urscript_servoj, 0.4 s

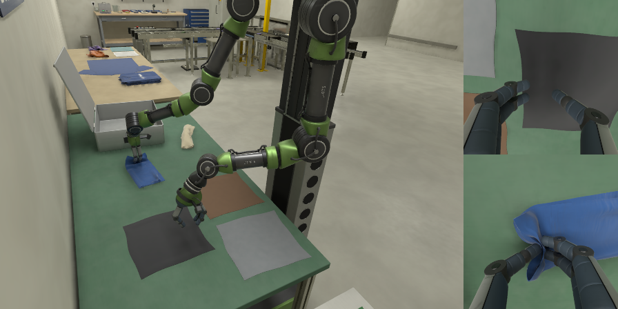R joints 25 18 52 -40 -57 -99, 504 -475 33, 0 4 -100, -5 100 4, 0, tips 0 -8 142, 12 9 145, -12 8 145. L joints -23 -10 92 -20 -46 -148, 431 98 72, 0 0 -100, 100 -2 0, 34, tips 0 26 145, 12 -25 146, -12 -25 147. Torso joints 816. Base. Camera 682 833 817, -42 -75 -51, -88 46 4
servoj([0.4304, 0.3130, 0.9075, -0.6971, -0.9965, -1.7304]) # right
rq_move(255) # right
set_thumb([0.000, -0.008, 0.142]) # right
set_index([0.012, 0.009, 0.145]) # right
set_middle([-0.012, 0.008, 0.145]) # right
servoj([-0.4090, -0.1796, 1.6058, -0.3467, -0.7947, -2.5914]) # left
rq_move(186) # left
set_thumb([0.000, 0.026, 0.145]) # left
set_index([0.012, -0.025, 0.146]) # left
set_middle([-0.012, -0.025, 0.147]) # left
set_torso([0.816])
set_base([0.000, 0.000, 0.0000])

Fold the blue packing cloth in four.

servoj([0.3780, 0.2211, 1.1333, -0.6679, -1.1264, -1.7853]) # right
set_thumb([0.000, 0.005, 0.136]) # right
set_index([0.012, -0.003, 0.140]) # right
set_middle([-0.012, -0.003, 0.140]) # right
servoj([-0.4087, -0.1792, 1.6048, -0.3465, -0.7940, -2.5916]) # left
rq_move(184) # left
set_thumb([0.000, 0.027, 0.145]) # left
